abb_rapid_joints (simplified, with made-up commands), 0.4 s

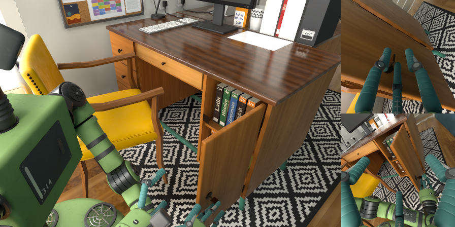R joints 16 23 -3 140 -108 64 -17, 431 -47 750, 49 87 -7, 87 -49 7, 102. L joints 36 -13 -63 40 -58 -102 -101, 561 110 458, 62 78 0, 67 -53 -52, 31. Torso joints 343. Camera 453 -347 1175, -8 81 -58, 100 10 -1
T_ROB_R: MoveAbsJ [16.1,23.3,-2.6,140.2,-108.0,64.2,-17.3], v10, fine, tool0;
T_ROB_R: g_MoveTo 101.9;
T_ROB_L: MoveAbsJ [35.6,-13.1,-63.2,39.9,-58.5,-101.6,-101.4], v10, fine, tool0;
T_ROB_L: g_MoveTo 31.2;
Set_torso [342.7];

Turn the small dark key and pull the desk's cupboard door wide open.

T_ROB_R: MoveAbsJ [16.2,23.3,-2.6,140.1,-108.0,64.2,-17.2], v10, fine, tool0;
T_ROB_L: MoveAbsJ [36.6,-6.6,-71.2,64.4,-56.9,-99.0,-115.9], v300, fine, tool0;
T_ROB_L: g_MoveTo 91.3;
